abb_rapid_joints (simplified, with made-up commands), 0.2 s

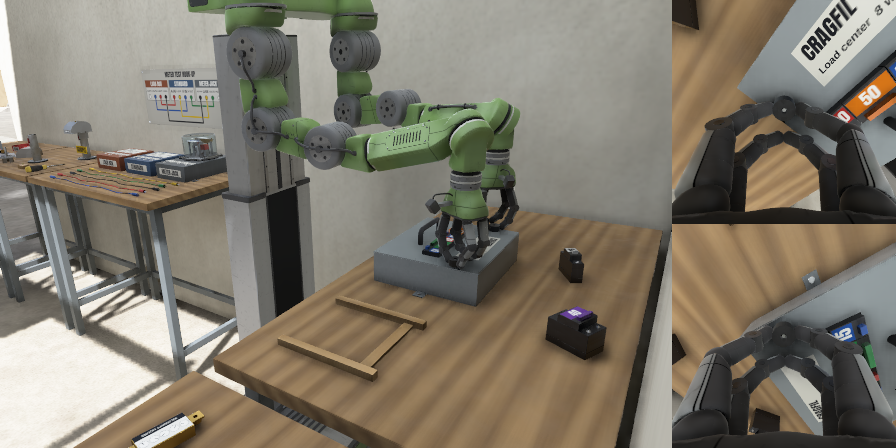R joints -5 4 63 37 47 -131 -101, 567 -156 88, 0 0 -100, -89 45 0, 20, tips 19 -18 146, 18 18 146, -18 7 143, -18 -6 143. L joints -13 0 84 11 39 -116 91, 547 88 88, 0 0 -100, -77 -64 0, 20, tips 19 18 146, 18 -18 146, -18 -7 143, -18 7 143. Torso joints 797. Base. Camera 908 -1056 485, -56 76 -32, 81 58 -4
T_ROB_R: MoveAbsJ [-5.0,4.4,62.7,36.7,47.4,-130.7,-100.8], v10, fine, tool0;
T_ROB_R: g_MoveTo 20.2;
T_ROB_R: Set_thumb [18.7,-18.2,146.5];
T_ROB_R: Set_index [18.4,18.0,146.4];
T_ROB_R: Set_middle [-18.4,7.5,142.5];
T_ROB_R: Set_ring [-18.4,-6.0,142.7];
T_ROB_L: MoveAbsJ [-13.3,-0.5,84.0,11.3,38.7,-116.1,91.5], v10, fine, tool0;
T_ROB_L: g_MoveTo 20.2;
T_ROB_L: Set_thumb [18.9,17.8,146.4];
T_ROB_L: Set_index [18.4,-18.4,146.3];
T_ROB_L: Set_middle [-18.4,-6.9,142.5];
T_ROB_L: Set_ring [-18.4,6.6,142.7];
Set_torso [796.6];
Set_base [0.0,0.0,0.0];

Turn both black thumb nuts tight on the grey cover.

T_ROB_R: MoveAbsJ [-4.2,5.4,65.4,30.9,45.1,-127.0,-75.3], v150, fine, tool0;
T_ROB_R: g_MoveTo 5.5;
T_ROB_R: Set_thumb [18.8,-9.0,143.4];
T_ROB_R: Set_index [18.4,4.5,141.4];
T_ROB_R: Set_middle [-18.4,5.4,141.1];
T_ROB_R: Set_ring [-18.4,-4.1,141.3];
T_ROB_L: MoveAbsJ [-12.7,1.9,79.4,14.8,39.9,-118.2,63.7], v100, fine, tool0;
T_ROB_L: g_MoveTo 5.6;
T_ROB_L: Set_thumb [18.7,8.8,142.9];
T_ROB_L: Set_index [18.4,-5.3,141.8];
T_ROB_L: Set_middle [-18.4,-5.1,141.7];
T_ROB_L: Set_ring [-18.4,4.4,141.9];
Set_base [-0.1,0.0,0.0];
